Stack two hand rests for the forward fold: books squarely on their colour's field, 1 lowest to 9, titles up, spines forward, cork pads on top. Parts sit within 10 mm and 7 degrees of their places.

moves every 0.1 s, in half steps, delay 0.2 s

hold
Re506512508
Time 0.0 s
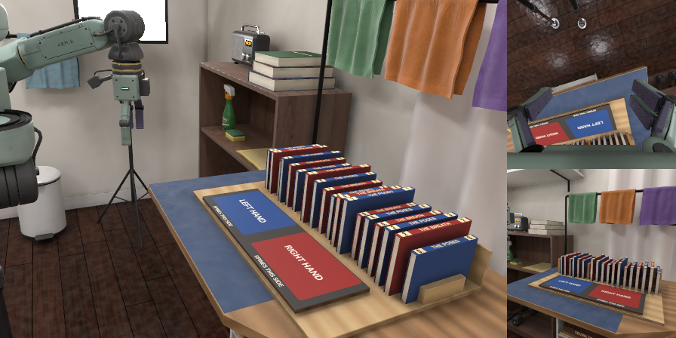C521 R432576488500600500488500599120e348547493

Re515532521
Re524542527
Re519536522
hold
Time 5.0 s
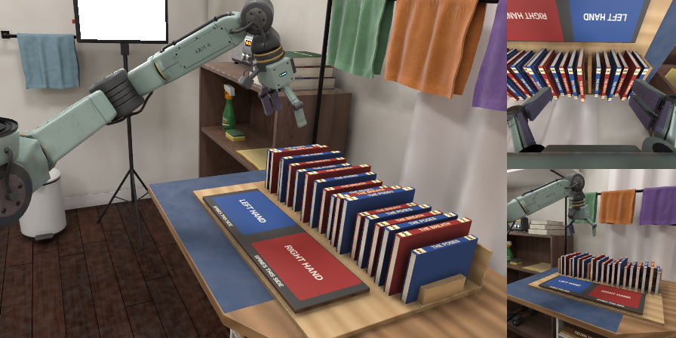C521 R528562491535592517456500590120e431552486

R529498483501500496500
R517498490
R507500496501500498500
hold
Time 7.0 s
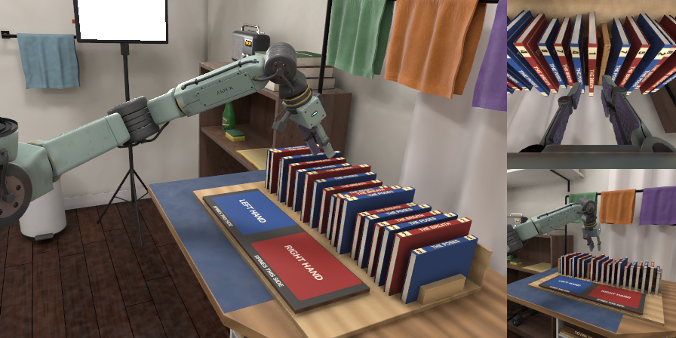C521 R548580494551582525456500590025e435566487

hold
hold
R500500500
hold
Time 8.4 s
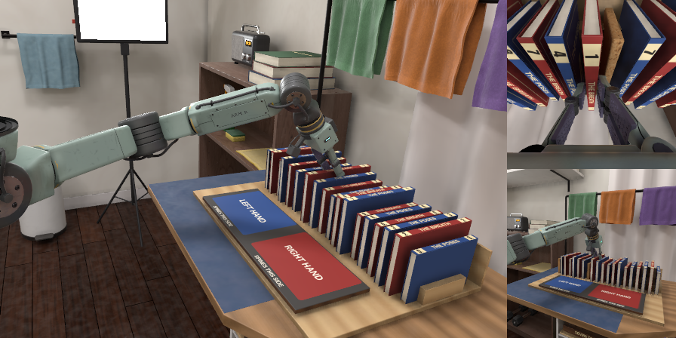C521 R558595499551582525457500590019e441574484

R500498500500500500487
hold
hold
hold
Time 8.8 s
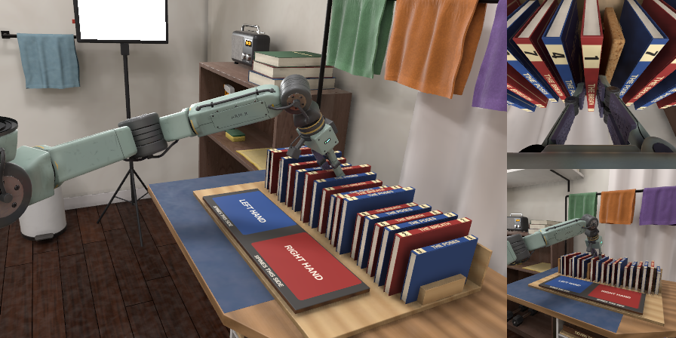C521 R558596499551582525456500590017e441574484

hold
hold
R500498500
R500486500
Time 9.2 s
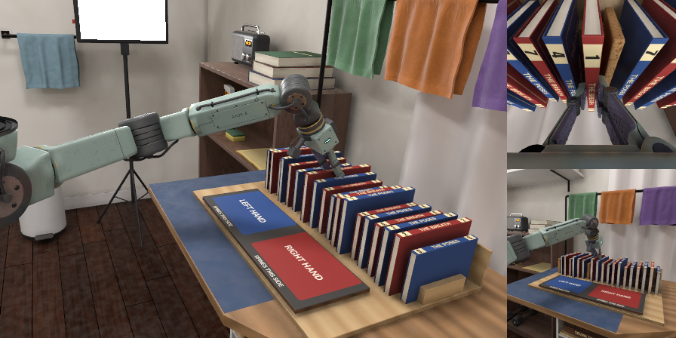C521 R558595499551582525456500590015e441574484

R498470499e501480498
R495446497e499466498
R487426494501500498500e501462498
R478408488e496452499
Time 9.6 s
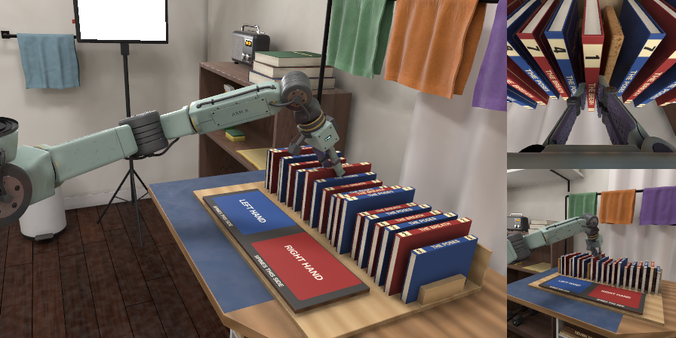C521 R558592499551582525457500590015e441570484

R469400486e490448499
R460400481e481448501
R450402477e476452504
R447414472505506497500e471460509
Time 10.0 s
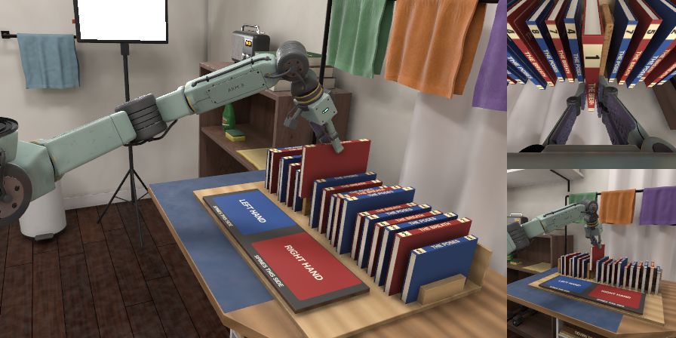C521 R553572496552582525457500590015e439560483

R451432466511514497500e459474514
R454452463516520496500
R457464460518524494500
R457476458523528492500
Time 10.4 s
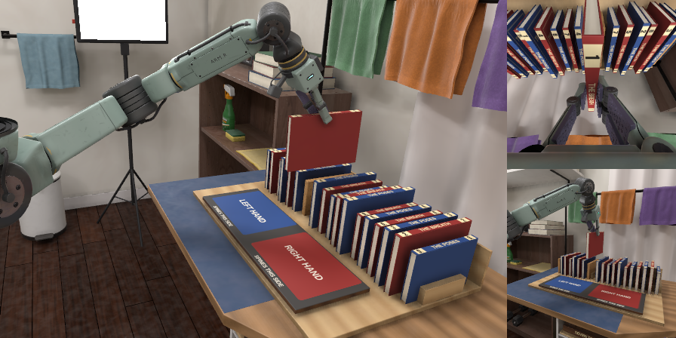C521 R542555489555579526463495593015e431554486

R458488454523530492500
R461502452523532492500
R463510451523532492500e453526521
R466516450523530492500e454528519
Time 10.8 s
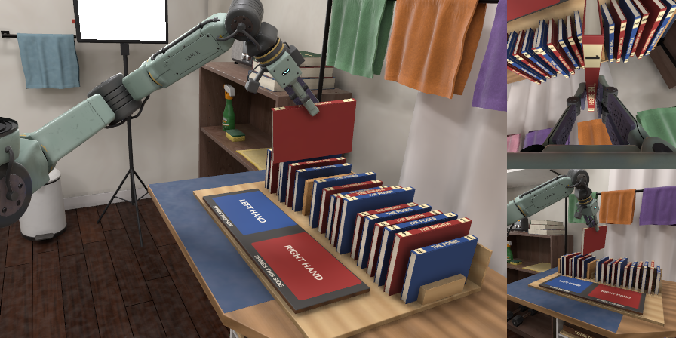C521 R533551480565571526482481597015e421557491

R466522448522530494500e459530516
R469530444523532492500e461538515
R473534447521532491500e463542513
R473540447521532491500e462548513
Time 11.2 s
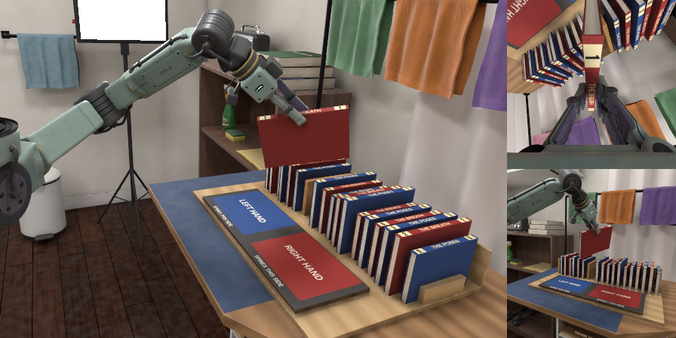C521 R525555468575563522502465594015e411564494

R474542448521532491500
R477546446521532491500
R480548449521532491500
R485550455520532493500
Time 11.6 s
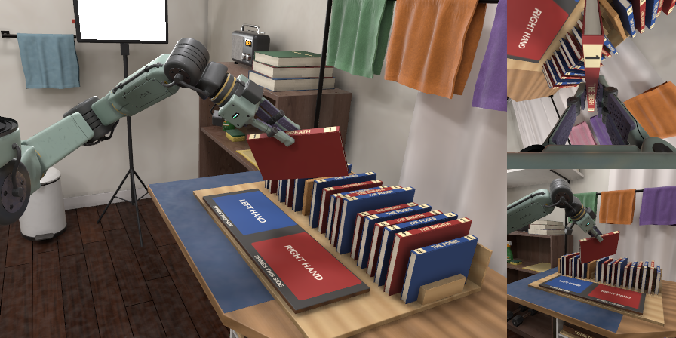C521 R520564457583554513520449584015e404575496

R489554456520532493500e471552501
R494556459520532493500e471548499
R500560463522532494500e476546496
R508560471522530494500e481540495
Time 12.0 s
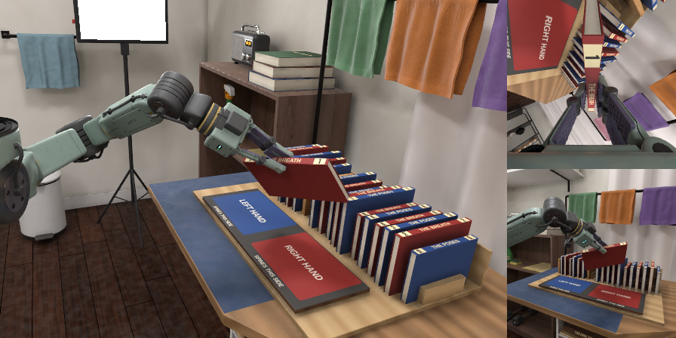C521 R517576447588548500535435568015e398586496

R512560476522528494500
R515556481522528494500
R515552483522526495500
R516546488519524497500
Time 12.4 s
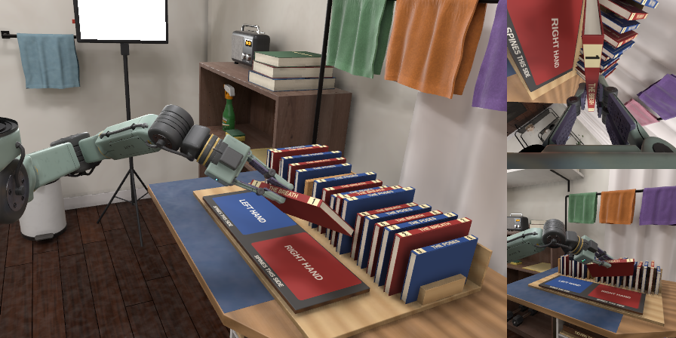C521 R519589440589545488545424546015e395594495

R515540491518520496500
R510528494513514497500
R507520496509508496500
R503514497505504497500
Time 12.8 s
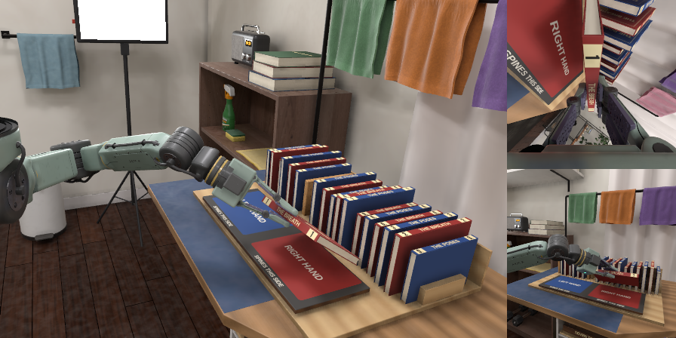C521 R523599438587545479549417527015e394596495

R500516500
hold
hold
R500498500
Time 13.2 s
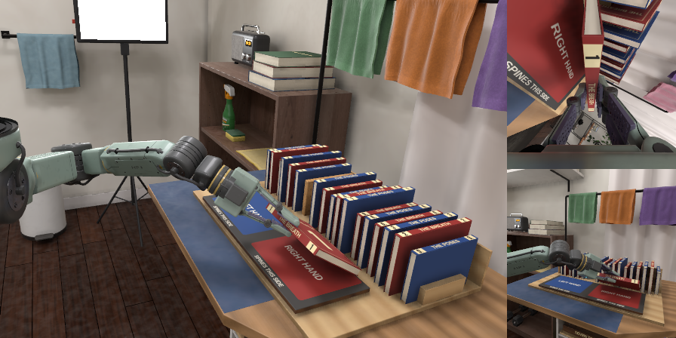C521 R523602437587545478549416523015e394598494

hold
R500500500
R500512500
R499522502500500500518
R499518502
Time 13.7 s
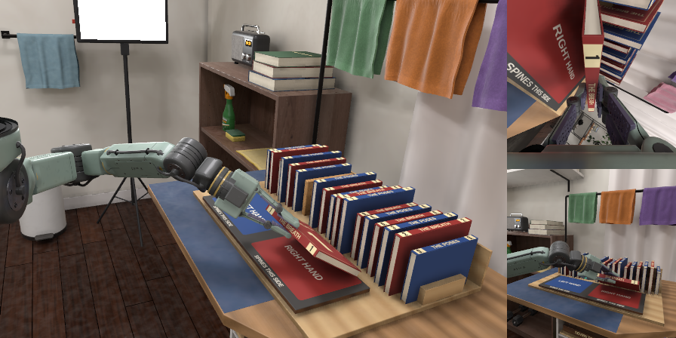C521 R523603438587545478549416524015e394598494

hold
hold
hold
hold
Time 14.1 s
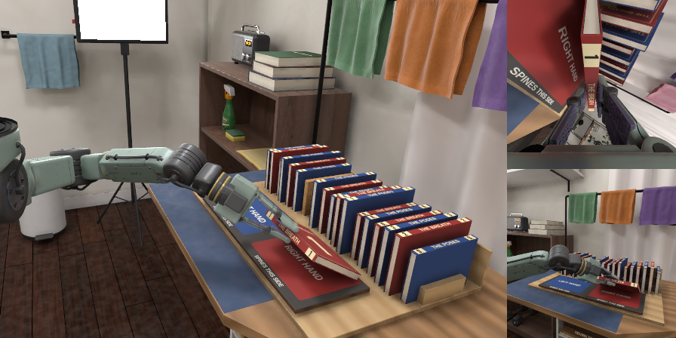C521 R523605438587544478549416523015e393600494

hold
hold
hold
hold
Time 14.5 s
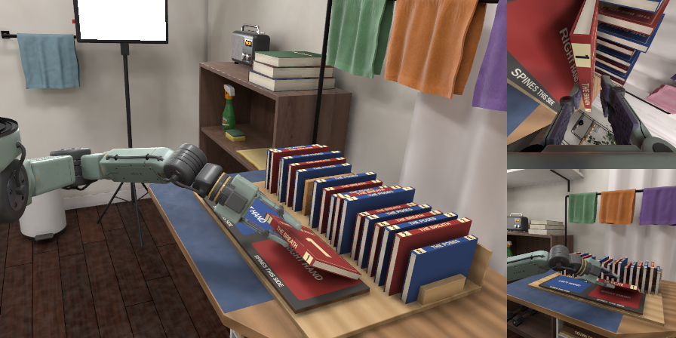C521 R523606438587545478549416524033e393600494

R498502499
R489516495497500505500
R480532491496500509500
R474542487494500513500e486506498
R474542487493500513500e486502498
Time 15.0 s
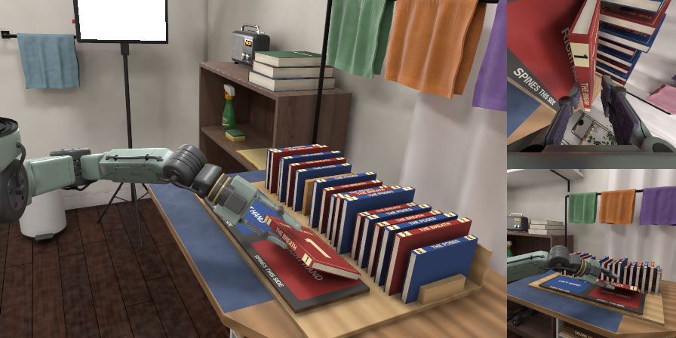C521 R522608437586547478551418525033e392601494

R473528487
R473510487
R478486490
R486470496499500502500
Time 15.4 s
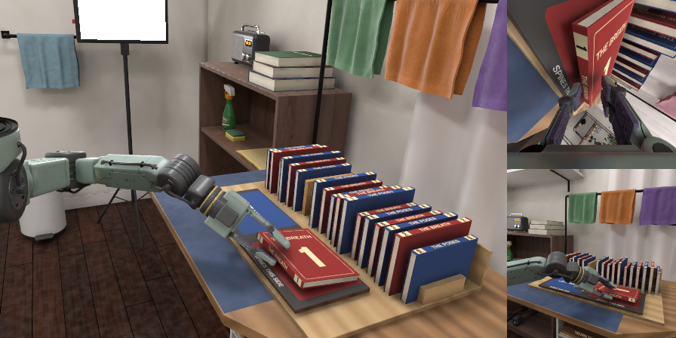C521 R516615434583551476556422528033e388602493

R499460504494494507500
R513456512487488509500
R524454519482482512500
R530454520480476513486
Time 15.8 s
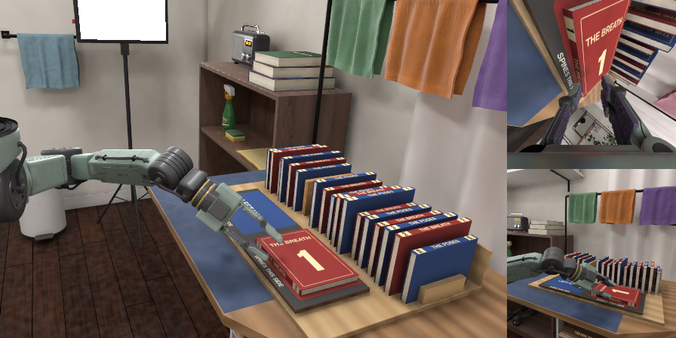C521 R514609434582553477558425532033e390597494

R536456522480472511500
R541458523480470511500
R545460524481468509500e558464501
R545462524481466508500e559460497
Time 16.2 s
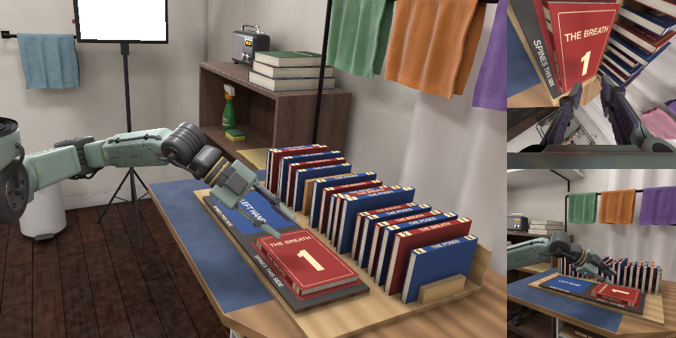C521 R521599439580557483556436553026e401591495

R544466522484466506500
R546468521484466506500
R546474521484466506500
R544478520484464506500
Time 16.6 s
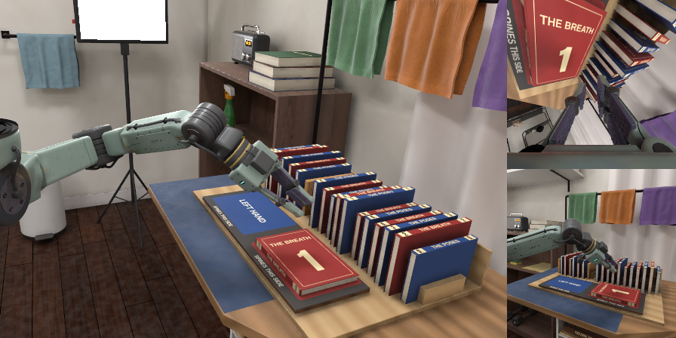C521 R531591444579561495544449573019e414584495

R542480519482464506500
R541482517482466506500
R543486518482466506500e553470481
R547488519482466506500
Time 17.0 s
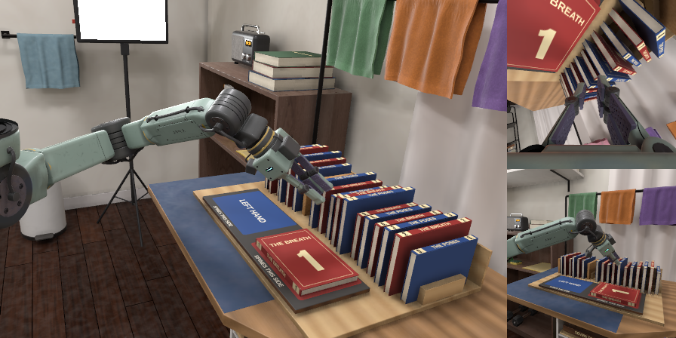C521 R541586448575565507525461589019e426579491

R546490521484466506500
R546494521481466508500
R544494520482468506500
R544496520482466506500
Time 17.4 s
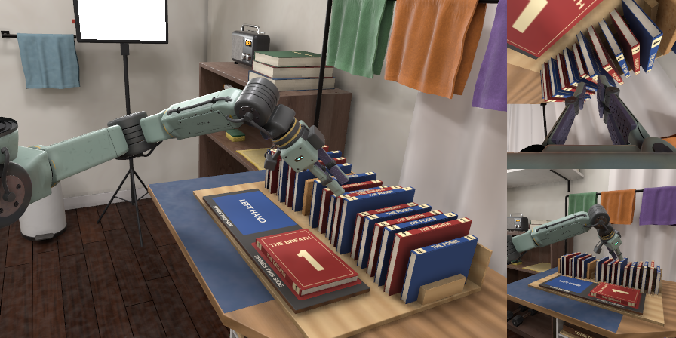C521 R551584452569571516503475597019e438573486

R544498520482466506500
R544500520482466506500e547480465
R539500518482468504500e537480468
R531500514484470504500
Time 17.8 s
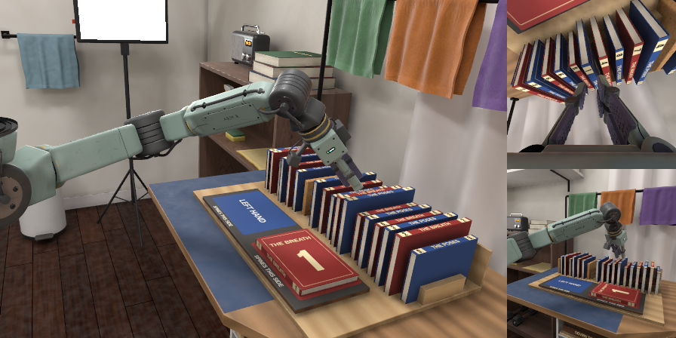C521 R561584457560577522479489597019e449570478

R524502511487474503500
R519502507491480502500
R511506507496490501500
R507508504
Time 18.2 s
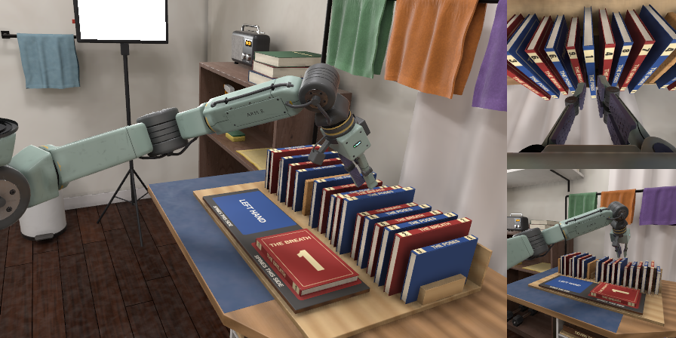C521 R567584460553581524459499591019e456568472

hold
R502502501
hold
hold
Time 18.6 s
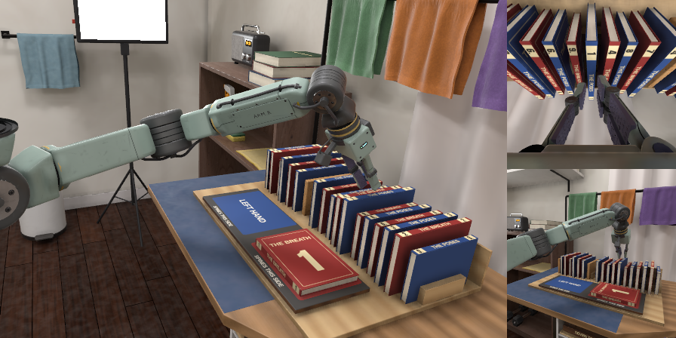C521 R568585461552582525457500590019e457568471

R507510504
R515522506
R524538511
R529546514
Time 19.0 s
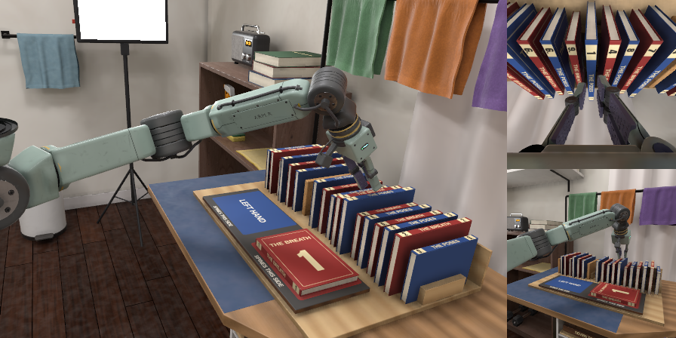C521 R570588461552582525457500590019e457569471

R524538512
R515524506
R506508502
hold
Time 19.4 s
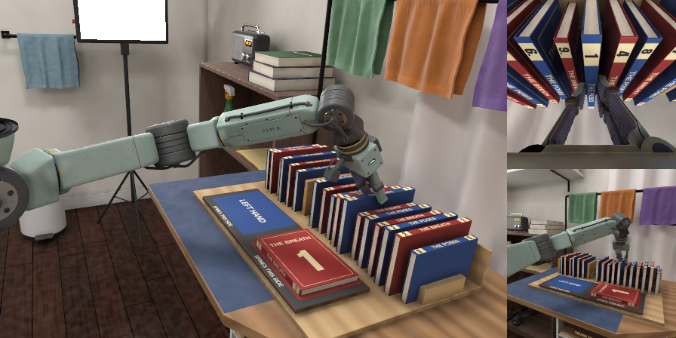C521 R575595464552582525457500590019e460573469

hold
R500500500500500500488
hold
hold
hold
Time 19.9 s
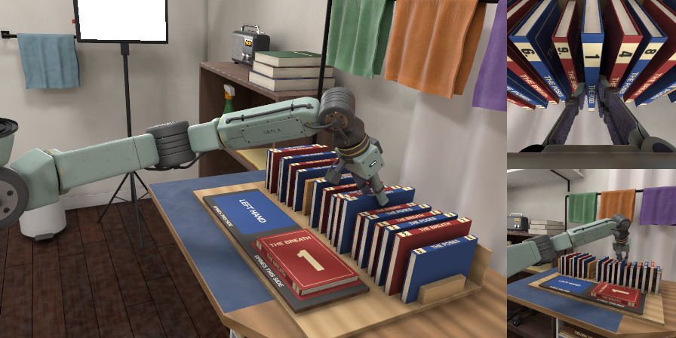C521 R575596464552582525457500590015e460573469

hold
hold
R500498500
R500486500
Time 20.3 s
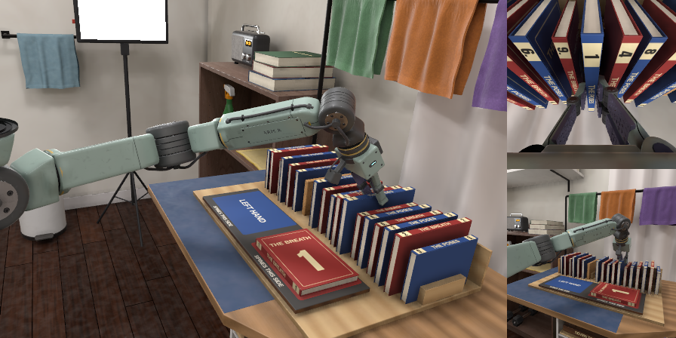C521 R575596464552582525457500590015e460573469

R498470499e501478498
R493446496e499468498
R487426494e497460497
R480410491e497454495
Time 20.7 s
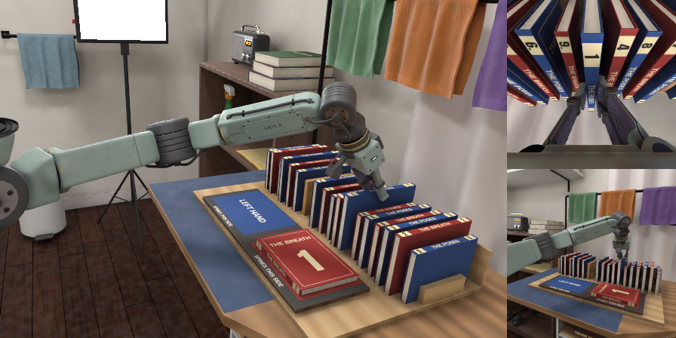C521 R575590464552582525457500590015e460569468

R471402486e492450498
R458400479e489450501
R450404478e482452506
R447418482507506496500e471462517
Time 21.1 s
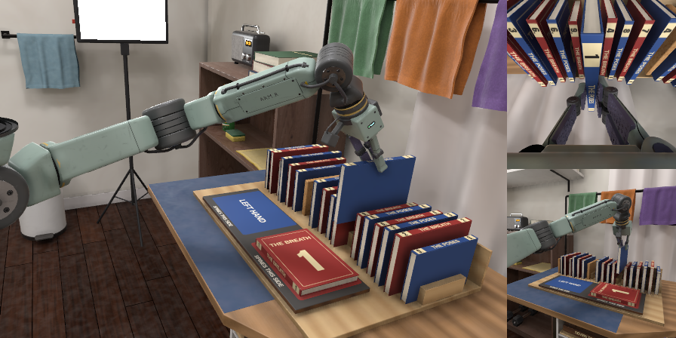C521 R568570460552582525457500590015e458559468

R445434490512514493500
R443454497517520490500
R443466504521524489500
R442480509523528490500
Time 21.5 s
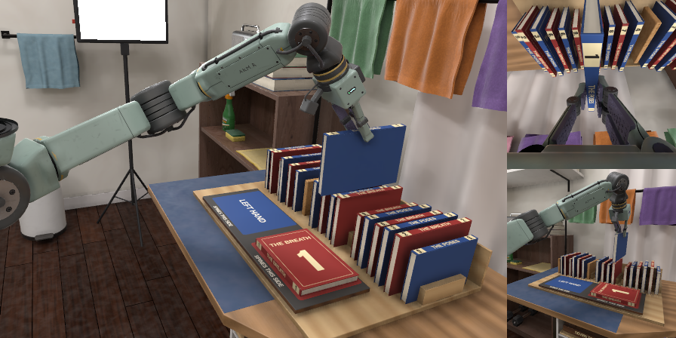C521 R556555458558577527465494593015e450554474

R438492515522530487500
R437504521522530487500e419534557
R438512523522528487500e416542552
R438520525522530487500e411556549
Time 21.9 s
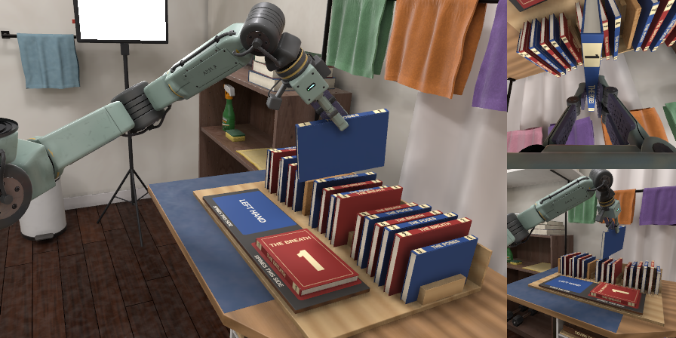C521 R543553460570566525484480597015e435559486

R437528527522530487500e406568543
R437532529520530487500e402570534
R434536530520530487500
R436538531520530487500
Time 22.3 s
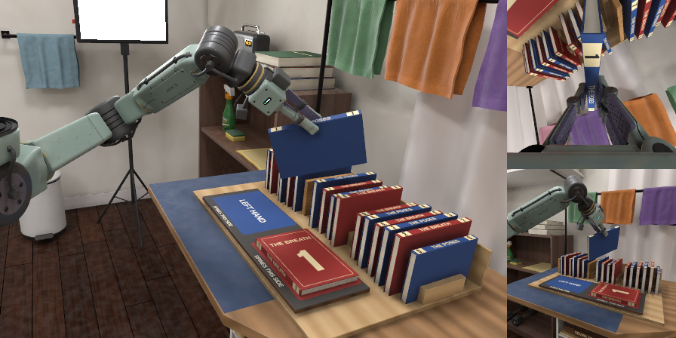C521 R530558466582555519502465594015e414573495

R436542533520530489500
R437544533521530489500
R439546534521530489500
R442548532521530491500
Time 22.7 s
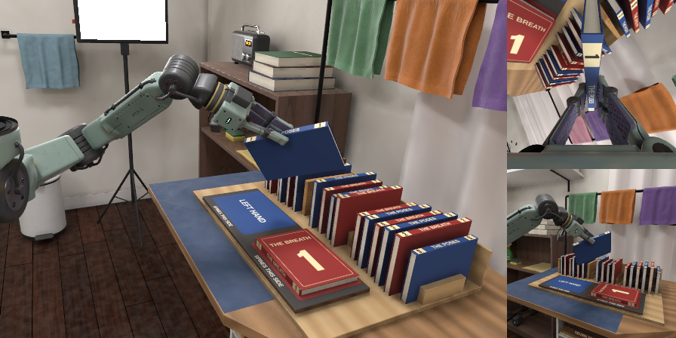C521 R515567473589545507519450584015e392593495

R446548533523530492500
R450552534527530493500e430562467
R458554534526530495500
R466556536527528499500
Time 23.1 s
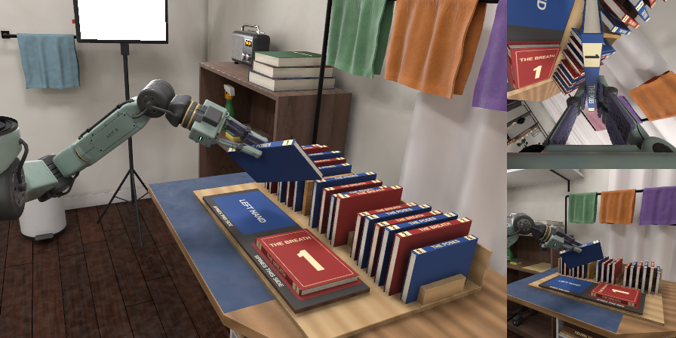C521 R504578480592539493532435569015e375609488

R474556535529526499500
R481556534529524499500
R487552534529522499500
R492546529527520501500
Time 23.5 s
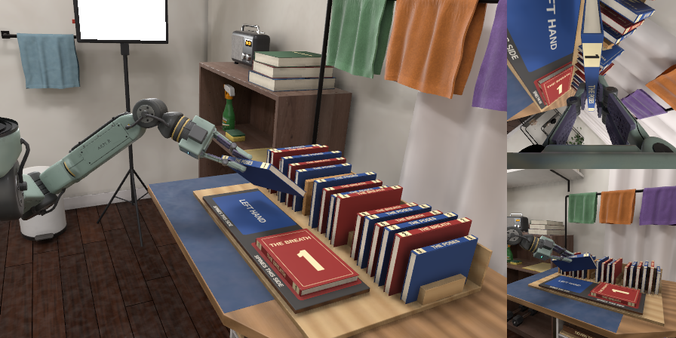C521 R497591487590540483543423546015e370618483

R495538526523516500500e499504498
R499526518516512500500
R499518512513508499500
R500516506
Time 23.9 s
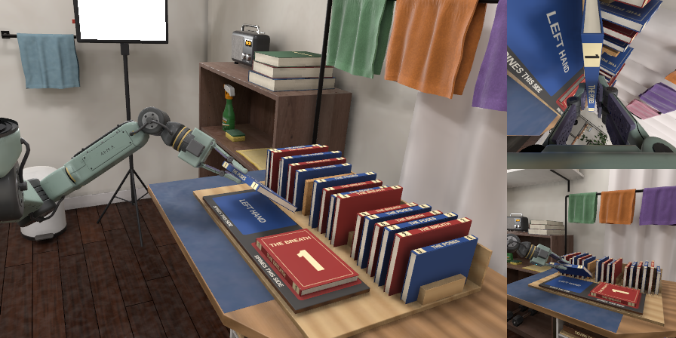C521 R496599493587544478549417527015e370620482

R499516502
hold
R498502499
hold
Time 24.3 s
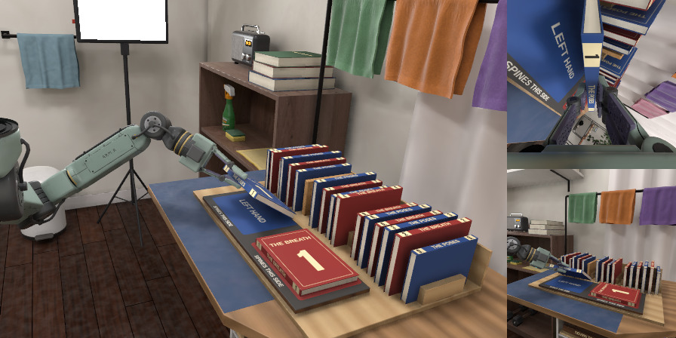C521 R496602494587545478549416524015e370621481

hold
R502512501
R502524501500500500518
R500518500
hold
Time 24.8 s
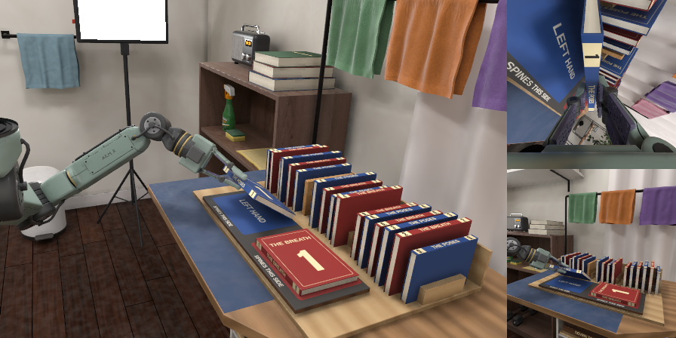C521 R496604494587545478549416524015e370623480

R500500500
hold
hold
R498502499
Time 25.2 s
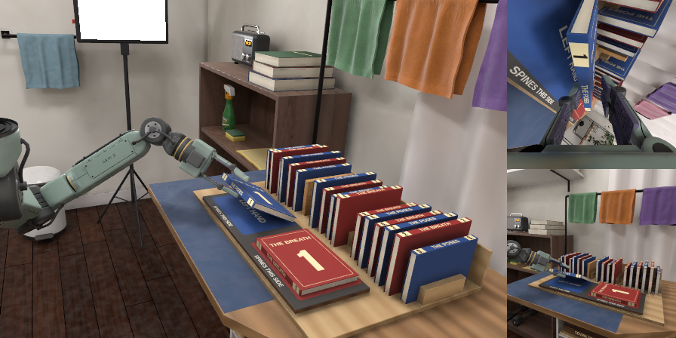C521 R496606494587545478549416524033e370624480

R491516496497500503500
R480532491496500509500
R474542487494502513500e480502491
R474542487494502513500
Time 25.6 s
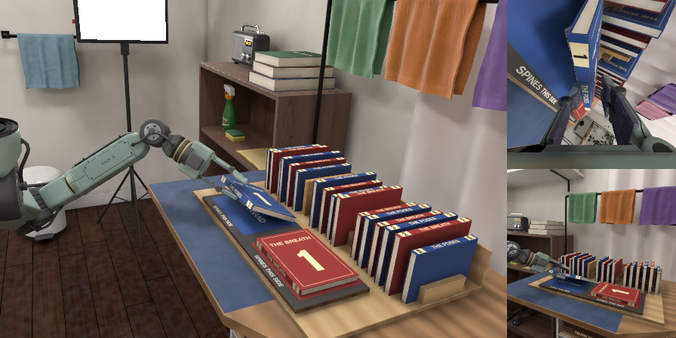C521 R494609493585547477552418525033e369625478

R472528488
R470510488
R478486490499500502500
R490470491498498501500
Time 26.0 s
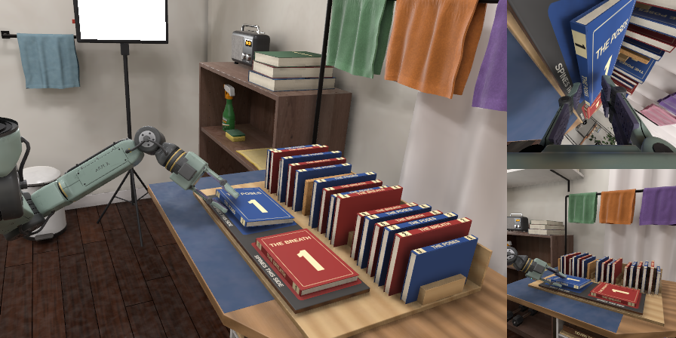C521 R488615490583551476556422527033e364627475

R508460486493494504500
R526454478485486509500e516460533
R545452471480480511500e528448543
R557452465480474511486
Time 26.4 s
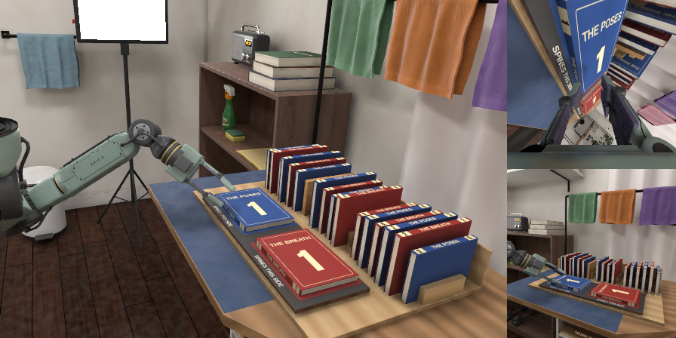C521 R490607487582553477557426535033e365622479

R567454458479472511500
R572454453479470511500
R574458453480468511500
R577460450480466511500e588430536
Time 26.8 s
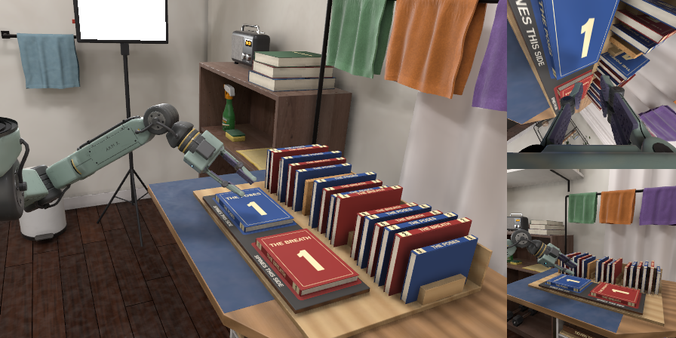C521 R504597478581557485554438557022e377609489

R577466450481466509500e592432526
R580468449481466508500e601438516
R579474451481466508500e606444505
R578476448483466508500
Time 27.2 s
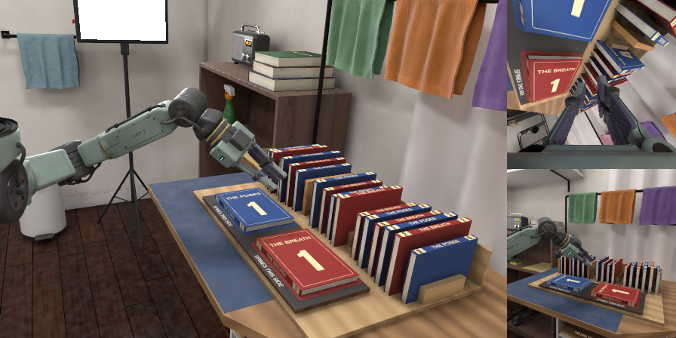C521 R521590468578562496542452577019e397594495

R575482450484466506500
R577484450484466506500
R580488447484466506500
R581490445482466506500e606456458
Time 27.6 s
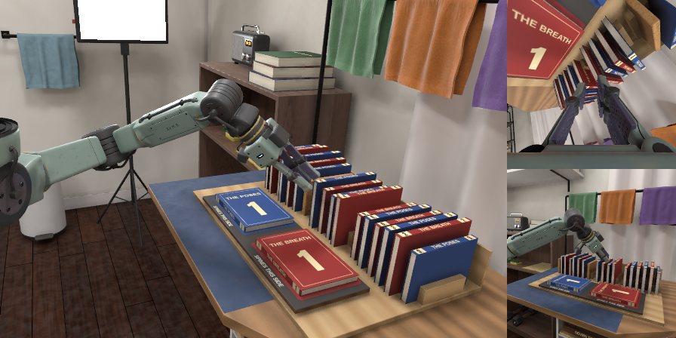C521 R538585457574567507524464590019e422584492

R581494445482466506500
R583494445482464506500
R581498445482464506500
R583500443482466506500
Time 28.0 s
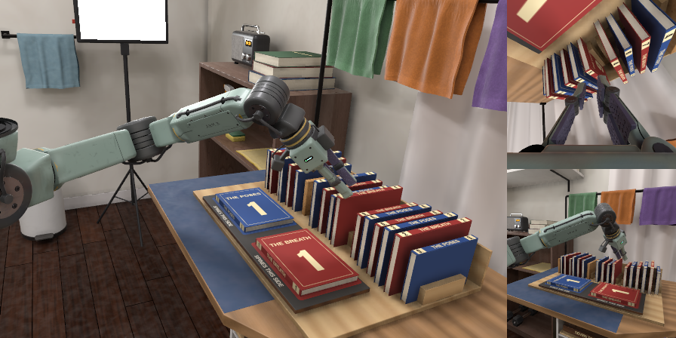C521 R556584445567572516501478597019e445575481

R583502443482466506500e590472410
R580506447482466506500e581472406
R570504452482466504500e568476408
R560504460483468502500
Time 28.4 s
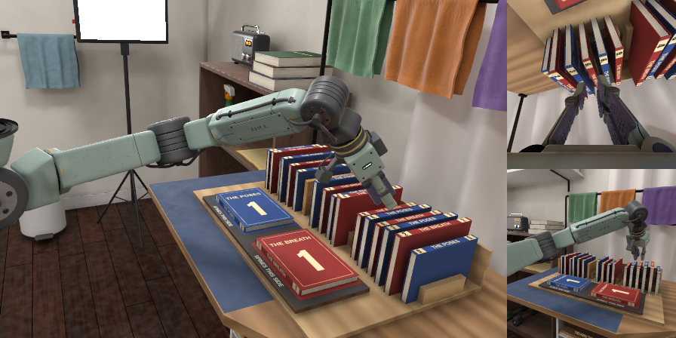C521 R574584433558578522476491597019e466569462

R545504471487472501500
R532508482491480502500
R518508494
R510510501498498499500
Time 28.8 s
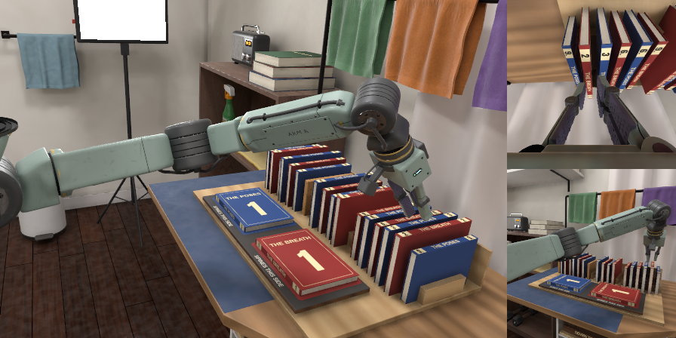C521 R584585426551582525457499590019e475566445

R505508503
hold
hold
hold
